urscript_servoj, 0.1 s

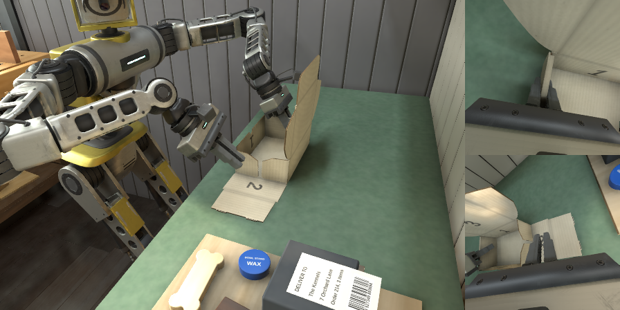R joints 85 63 -81 125 -119 61 75, 486 -175 105, 64 28 -72, 3 -94 -35, 7. L joints 98 37 -106 108 -119 69 79, 523 129 35, 53 0 -85, 0 -100 0, 9. Torso joints 347. Base. Camera 751 -729 492, -38 77 -52, 91 42 -4
servoj([1.4798, 1.0995, -1.4141, 2.1889, -2.0763, 1.0642, 1.3053]) # right
rq_move(240) # right
servoj([1.7179, 0.6470, -1.8453, 1.8883, -2.0775, 1.2089, 1.3869]) # left
rq_move(235) # left
set_torso([0.347])
set_base([0.000, 0.000, 0.0000])

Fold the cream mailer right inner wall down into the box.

servoj([1.3738, 1.2172, -1.4034, 1.9679, -1.7379, 0.7867, 0.9387]) # right
rq_move(255) # right
servoj([1.6974, 0.6418, -1.8443, 1.8429, -2.0778, 1.1740, 1.3609]) # left
rq_move(255) # left
set_torso([0.353])
set_base([0.000, 0.000, 0.0001])
